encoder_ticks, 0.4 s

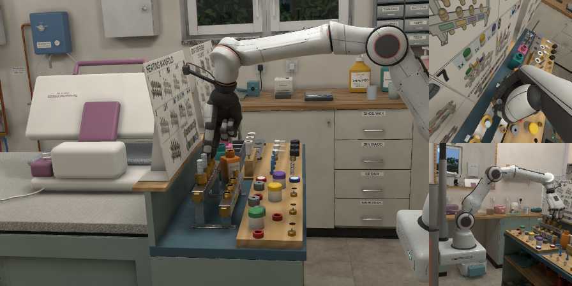R joints 5 24 73 -39 83 66, 732 -84 1039, 18 36 -91, 8 -93 -35, 14, tips 21 50 176, 33 83 177, 9 87 178, -14 60 80, -31 59 72. Torso joints 441. Base. Camera 450 1349 1435, 17 -95 -25, -98 -17 -5
2106,2327,2881,1599,2989,2798,14,21,50,176,33,83,177,9,87,178,-14,60,80,-31,59,72,441,0,0,2048

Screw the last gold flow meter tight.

2160,2321,2890,1765,2878,2402,12,21,50,176,33,81,176,10,86,178,-14,60,79,-31,59,72,441,0,0,2048
